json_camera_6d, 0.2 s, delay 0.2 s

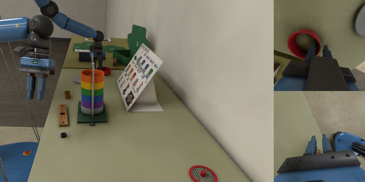R -330 16 737, -10 99 5, -99 -10 1, 22. L -268 -144 1529, -9 92 39, -89 10 -45, 30. Base. Camera 513, 9 -92 -38
{"right": {"position": [-0.330, 0.016, 0.737], "rotation": [-0.010, 0.048, -0.999, -0.995, -0.103, 0.005], "gripper": 0.022}, "left": {"position": [-0.268, -0.144, 1.529], "rotation": [0.449, 0.383, -0.807, -0.889, 0.099, -0.448], "gripper": 0.030}, "base": [0.000, 0.000, 0.000]}

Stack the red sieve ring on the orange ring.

{"right": {"position": [-0.330, 0.016, 0.737], "rotation": [-0.010, 0.048, -0.999, -0.995, -0.103, 0.005], "gripper": 0.022}, "left": {"position": [-0.268, -0.141, 1.531], "rotation": [0.449, 0.383, -0.807, -0.889, 0.101, -0.447], "gripper": 0.000}, "base": [0.000, 0.000, 0.000]}
